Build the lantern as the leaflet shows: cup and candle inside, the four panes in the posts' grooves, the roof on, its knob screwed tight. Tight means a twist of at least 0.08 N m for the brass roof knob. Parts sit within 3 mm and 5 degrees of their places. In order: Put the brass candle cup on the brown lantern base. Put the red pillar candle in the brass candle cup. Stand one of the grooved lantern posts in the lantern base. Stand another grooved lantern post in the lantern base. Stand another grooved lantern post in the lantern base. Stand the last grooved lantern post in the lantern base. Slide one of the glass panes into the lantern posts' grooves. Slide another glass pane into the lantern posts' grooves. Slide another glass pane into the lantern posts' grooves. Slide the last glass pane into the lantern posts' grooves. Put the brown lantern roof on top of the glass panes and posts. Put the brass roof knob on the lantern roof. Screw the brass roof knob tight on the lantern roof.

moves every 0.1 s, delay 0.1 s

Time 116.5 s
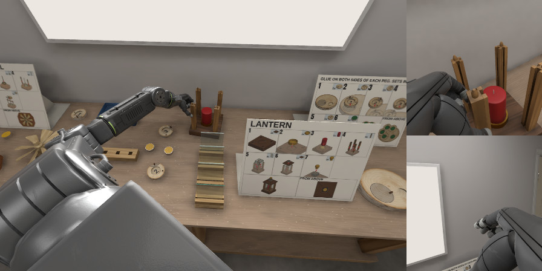C551 R617490291468562571572467561081t513490603i518589604m503589605r489590602l476588586e623530198 L490639402552585491476504403021t513484604i513437605m505463562r492466556l482467550e423593318 E539551

L485461501
L490460500
L495465499
L499477499
hold
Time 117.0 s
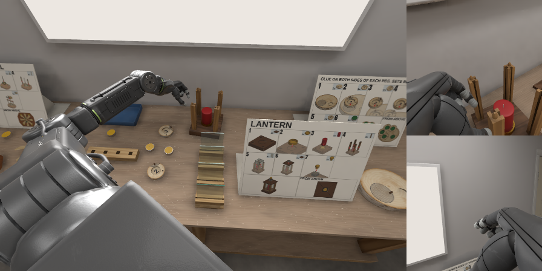C551 R617490291468562572572467561081t513490603i518589604m503589605r489590602l476588586e623530198 L485625403552585491477504403021t513484604i513437605m505463562r492466556l482467550e418586319 E539551

hold
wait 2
Li500499500
L500499498t500503501i500495502m500500504
Lt500511501i502487502m499496519
Lt500519500i504483501m499476537
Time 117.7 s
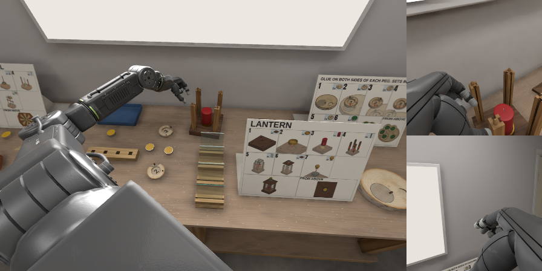C551 R617490291468562571572467561081t513490603i518589604m503589605r489590602l476588586e623530198 L485622403553585491476504403024t513486605i513434606m505464564r492466556l482467550e418584319 E539551

Lt500522498i505480498m499456537
Lt500517498i505486497m500455523
Li504492498m502467507
Lm501484500
hold
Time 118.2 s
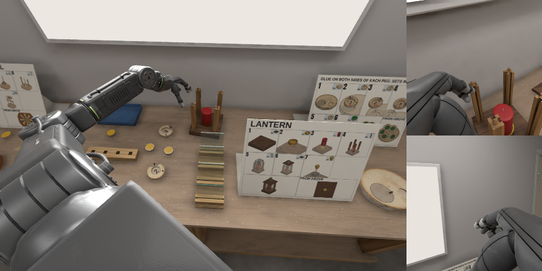C551 R617490291468562571572467561081t513490603i518589604m503589605r489590602l476588586e623530198 L485622403553585491476504403080t512510603i519413605m505414605r492466556l482467550e418584319 E539551

L501499497t500498501i500503501m500504500
L508498487501498504500t500492501i500509501m500511500
L516498474501496508500t500489501i500512501m500513500
L526498460501494513500t500488501i500510500m500512500
L532498451501492515500i500509499m500512500
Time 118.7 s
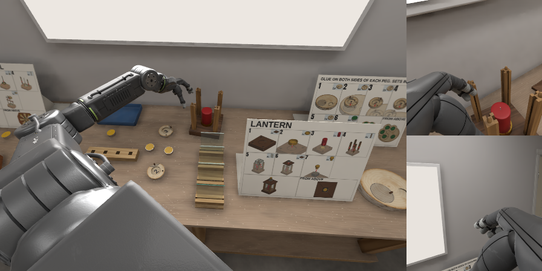C551 R617490291468562571572467561081t513490603i518589604m503589605r489590602l476588586e623530198 L489622397547588493479503402068t512503604i520422606m505422605r492466556l482467550e415582318 E539551

L536497447501491517500i500510499m500512500
L537498447501491517500t500497498i500511500m500512500
L536502449501491516500t500493499i500512500m500512500e529524509
L533510454501492515500t500490499i500511500m500505500e532520512
L525518467501495510500t500489500i500505500m500505500e526512511
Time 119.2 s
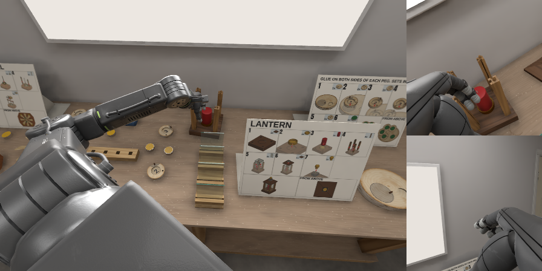C551 R617490291468562571572467561081t513490603i518589604m503589605r489590602l476588586e623530198 L502622377527596498491501400044t513494605i520436605m505439605r492466556l482467550e421588320 E539551

L515522482500498506500t500488500i500504500e516506508
L506517493t500499500i500501500e507502504
L501509497t500495499i500505499m500504499r500500498l500500499e503501502
Lt500497500i500501500m501500500r500499500l500500499e501500501
L499500499t500497500m500501500r500499500
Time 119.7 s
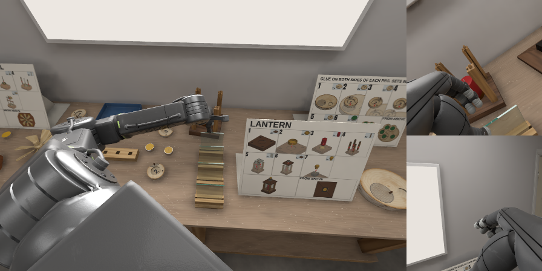C551 R617490291468562571572467561081t513490603i518589604m503589605r489590602l476588586e623530198 L509630369517599500495501400024t513482604i520445605m505445605r492466555l482467550e427591323 E539551

Lt501494499i500502499m500502499r500500499l500500499
L500501500t500501500i500499500m500499500r500500501l500500501
L502510500t500499500
L503520499500499499500r500500501
L504526499
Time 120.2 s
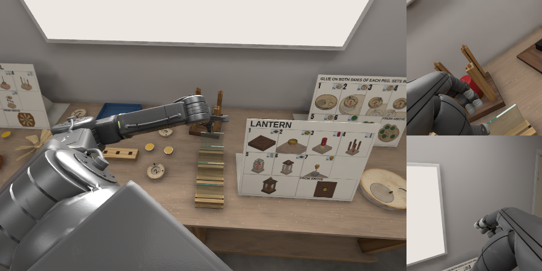C551 R617490291468562571572467561081t513490603i518589604m503589605r489590602l476588586e623530198 L510632369517599500495500400022t513479604i520444605m505444605r492466556l482467550e428593323 E539551

L504525498
L503516499500500500500
hold
hold
Lt500498500i500502500m500502500
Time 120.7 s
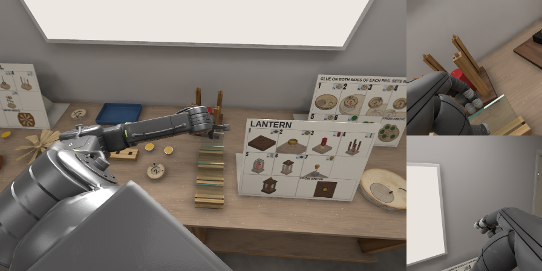C551 R617490291468562571572467561081t513490603i518589604m503589605r489590602l476588586e623530198 L511640369518598499496500400022t513478604i520444605m506444605r492466556l482467550e430596321 E539551

Lt500496500i500504500m500504500
Li500504500m500504500
Lt500496500i500504500m500505500
Li500504500m500505500
Lt500497500i500504500m500505500
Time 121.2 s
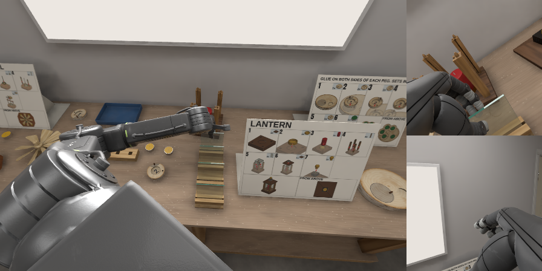C551 R617490291468562571572467561081t513490603i518589604m503589605r489590602l476588586e623530198 L511640369518598499496500400011t513473604i520449605m506450605r492466556l482467550e430596321 E539551

Lt499497500i500505500m500505500
Lt499497500i500505500m500505500
Lt500497500i500505500m500505500
Lt500496500i500505500m500504500
hold
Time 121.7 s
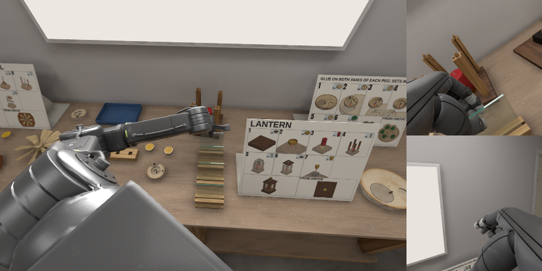C551 R617490291468562571572467561081t513490603i518589604m503589605r489590602l476588586e623530198 L511640369518598499496500400001t513470604i520456606m506456606r492466556l482467550e430596321 E539551

Lt500498499i500501499
Lt501493497i499502498m499503497r500500498l500500498
L499500499l501500498
Lt501492498i499503499m499504498r500500497
Ll501500498
Lt501494499i499504499r500500498
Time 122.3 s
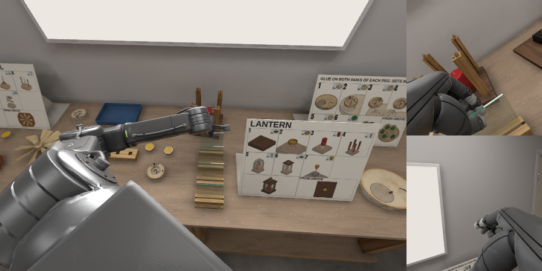C551 R617490291468562571572467561081t513490603i518589604m503589605r489590602l476588586e623530198 L511640369518598499496500400000t513469604i520456605m505457605r492466553l483467548e430596321 E539551

Lm500505498r500500498l500500498
hold
Lt501493498r500500498l500500498
hold
hold
Li500503499r500499498l500499499
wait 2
L499487500
L499474500
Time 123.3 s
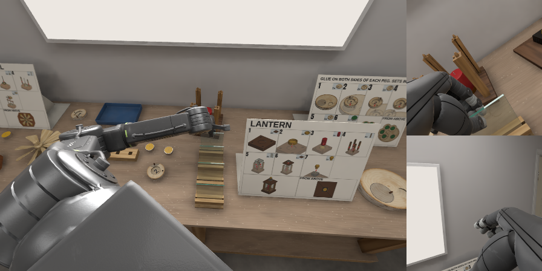C551 R617490291468562571572467561081t513490603i518589604m503589605r489590602l476588586e623530198 L511640369518598499496500400000t513469604i520457605m505457605r492465549l482466544e430596321 E539551

L499461501e497478515
L499454503e495468520
L499446506500501500500e496458524
L499440509e497452524
L498437512500502500500e498445523
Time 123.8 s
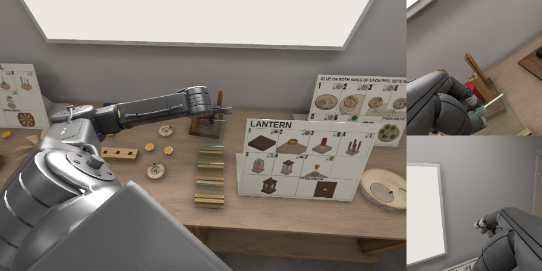C551 R617490291468562572572467561081t513490603i518589604m503589605r489590602l476588586e623530198 L511618371518598500495500400000t513469604i520457605m505457605r492465549l482466544e428581330 E539551

L498437514e498446519
L497439519500502499500e501454514
L497442526501502499500t500492497m500504498r499499499l500499499e502463510
L497450536501503499500e507471509
L497460546501504500500e510476509
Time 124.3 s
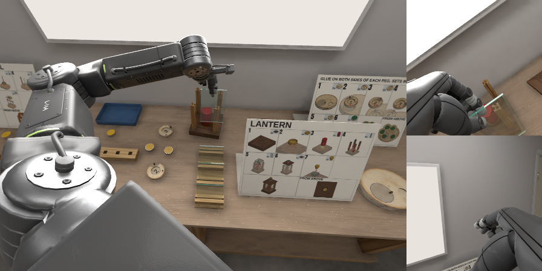C551 R617490291468562572572467561081t513490603i518589604m503589605r489590602l476588586e623530198 L510593382518598500492501400000t513469604i520457605m506457605r491465548l482465544e428562336 E539551

L497473554501504500500e515481510
L497484559502504500500
L497492562502504499500
L497497562502504499500
L497502560503504499500
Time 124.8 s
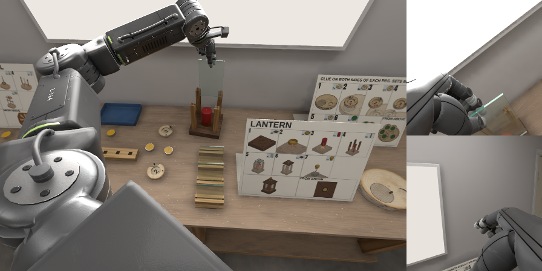C551 R617490291468562572572467561081t513490603i518589604m503589605r489590602l476588586e623530198 L509585408518598499485502401000t513469604i520457605m506457605r491464548l482465543e437557340 E539551

L497506555503503500500
L498514540503502500500
L499520523502501500500
L499517509
L499510501
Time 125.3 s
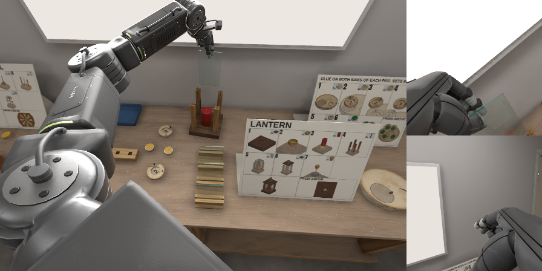C551 R617490291468562571572467561081t513490603i518589604m503589605r489590602l476588586e622530197 L508591425518598500482504402000t513469604i520457605m506457605r491464548l482465543e447559343 E539551

hold
L499500498501500500500
hold
L500500499
L500502498
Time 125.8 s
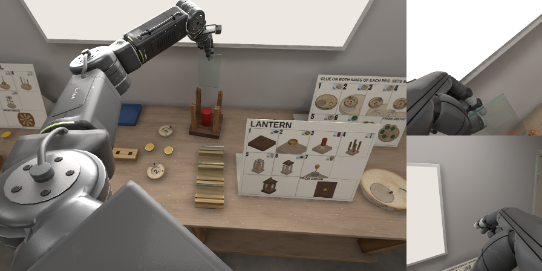C551 R617490291468562571572467561081t513490603i518589604m503589605r489590602l476588586e623530198 L508592425518598501482505402000t513469604i520457605m506457605r491464548l482465543e447560344 E539551

L500504498
L500505498500501500500
L500505498
L500506498
L499506498
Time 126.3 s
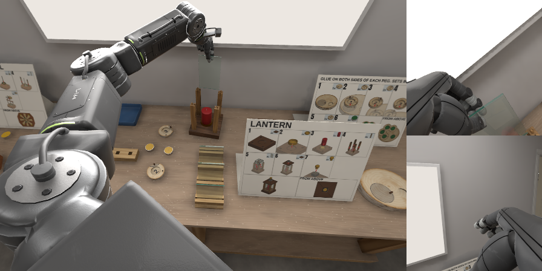C551 R617490291468562571572467561081t513490603i518589604m503589605r489590602l476588586e623530198 L508594425518598501481504402000t513469604i520457605m506457605r491464548l482465543e447561343 E539551

L499506498
L499505498
L500505499
L500506499
L500506498
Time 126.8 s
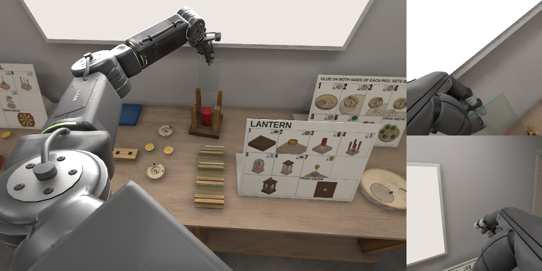C551 R617490291468562571572467561081t513490603i518589604m503589605r489590602l476588586e623530198 L508597425518598501481504402000t513469604i520457605m506457605r491464548l482465543e447562343 E539551

L499506498
L499505498
L499505499
hold
hold
